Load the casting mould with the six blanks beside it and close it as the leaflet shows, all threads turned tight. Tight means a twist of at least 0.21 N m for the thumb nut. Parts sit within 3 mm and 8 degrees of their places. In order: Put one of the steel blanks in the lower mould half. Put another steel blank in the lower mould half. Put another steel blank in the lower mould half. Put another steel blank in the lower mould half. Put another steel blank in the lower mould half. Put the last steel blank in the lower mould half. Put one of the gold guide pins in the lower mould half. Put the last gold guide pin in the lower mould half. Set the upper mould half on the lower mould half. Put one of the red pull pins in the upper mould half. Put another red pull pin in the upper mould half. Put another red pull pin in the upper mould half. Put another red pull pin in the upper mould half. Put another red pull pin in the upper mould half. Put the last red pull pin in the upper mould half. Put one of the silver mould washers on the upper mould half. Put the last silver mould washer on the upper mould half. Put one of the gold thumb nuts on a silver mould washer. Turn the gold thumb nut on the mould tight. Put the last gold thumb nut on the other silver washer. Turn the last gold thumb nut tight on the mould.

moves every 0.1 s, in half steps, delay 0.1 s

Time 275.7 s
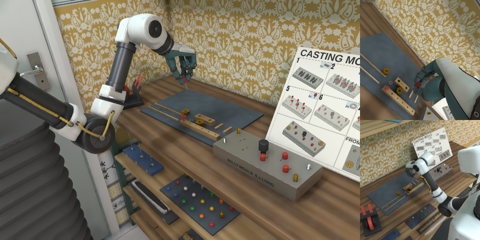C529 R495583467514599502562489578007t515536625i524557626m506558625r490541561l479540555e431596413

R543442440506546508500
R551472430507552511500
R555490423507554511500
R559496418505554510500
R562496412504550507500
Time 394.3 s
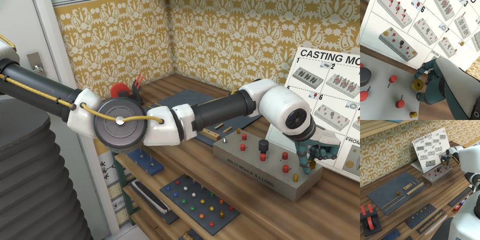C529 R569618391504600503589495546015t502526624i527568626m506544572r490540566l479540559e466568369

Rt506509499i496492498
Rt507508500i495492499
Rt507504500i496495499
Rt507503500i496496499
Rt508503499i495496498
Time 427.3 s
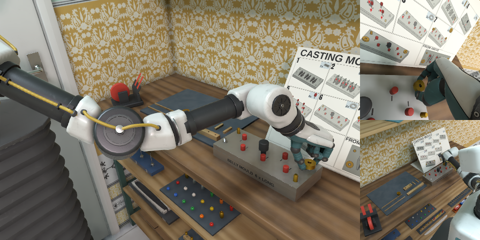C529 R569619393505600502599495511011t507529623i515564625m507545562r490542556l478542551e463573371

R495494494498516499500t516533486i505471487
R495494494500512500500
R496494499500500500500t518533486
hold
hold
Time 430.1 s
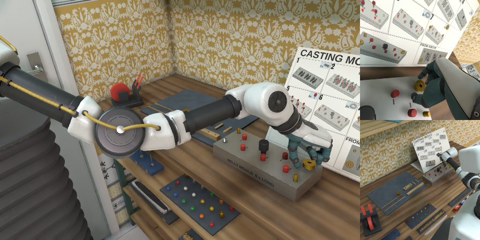C529 R569619393505600501600495504023t514520624i515573625m507544574r490540566l478539560e462574373

R493474502
R489454507500496500500
R475440526500482500500
R460440548498470499500
R446454567498458499500
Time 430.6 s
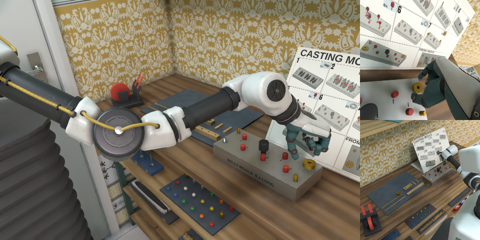C529 R566612395505600502599495510023t514520624i515573625m507544574r490540566l478539560e462574369

R439472577499452502500
R436488581499450502500
R434494585499448502500
R436496585499448502500
R436498585499448502500
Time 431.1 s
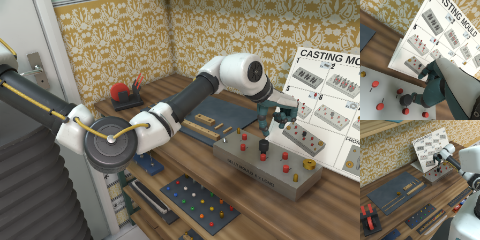C529 R551605416504600502586495550023t514520624i515573625m507544574r490540566l478539560e460576365

R434496585499448502500
R435496583499450502500
R437496581500450500500
R437496583500448500500
R437496583499448502500
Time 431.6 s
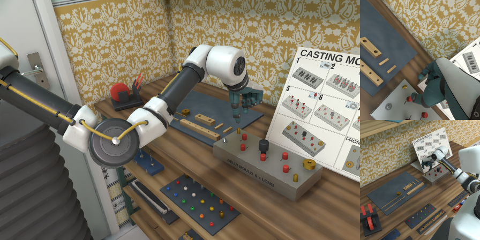C529 R534605438502600502553497585023t514520624i515573625m507544574r490540566l478539560e458581374

R437496583499450502500
R437496581500450500500
R435496583500448500500
R436496581500450500500
R437494581502450501500
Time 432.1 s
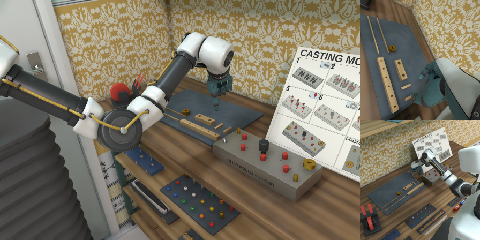C529 R517605461501600502507498600023t514520624i515573625m507544574r490540566l478539560e455583394

R437496581501450502500
R437496581499450502500
R437500581500450500500
R438506579502452499500
R450530562502462501500
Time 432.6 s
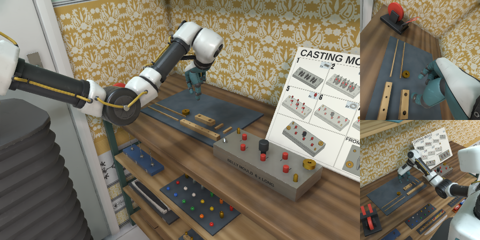C529 R502605482498600503465497594023t514520624i515573625m507544574r490540566l478539560e451578418

R463552545500472500500
R480554523500484500500
R491538508
R498518499
hold
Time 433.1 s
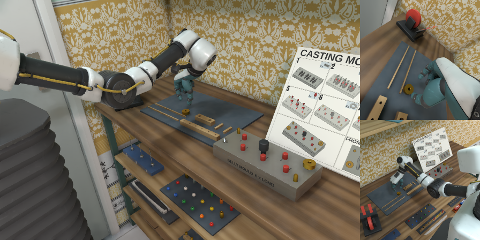C529 R493617494497600503441496581023t514520624i515573625m507544574r490540566l478539560e448573429

hold
R496496499
R496500499
R497510497
R497520495501500498500
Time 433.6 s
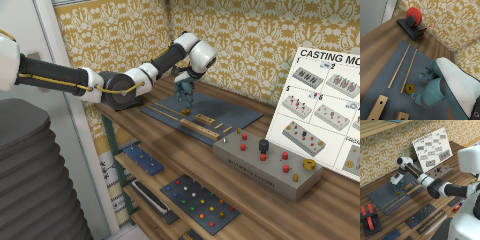C529 R493618494497600503441496581023t514520624i515573625m507544574r490540566l478539560e448573429

R497528495
R497530497
R496528499
R498520501
R498508501
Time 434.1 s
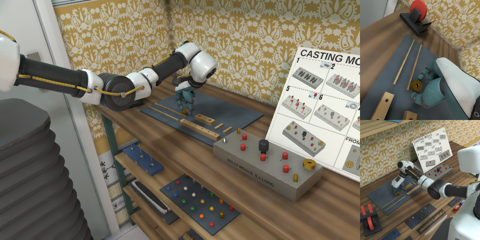C529 R493627494498600503441496581023t514520624i515573625m507544574r490540566l478539560e447574428

hold
hold
Rt501505500i500496500
hold
R496496499t500505500i499495500
Rt500504500i500495500
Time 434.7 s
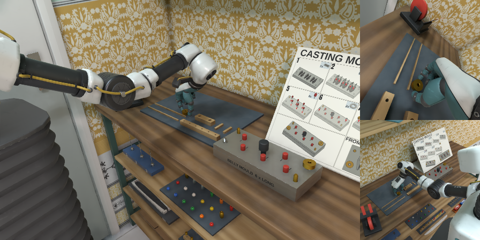C529 R493628494498600503441496581017t515524624i515569625m507544574r490540566l478539560e447574428

Rt500504500i500495500
Rt501500500i500499500
Rt500504499i500495499m500500499r500500499l501501499
Rt501506498i501494498m500500497r500500497l501500497
Rt500508498i501493498l501500497
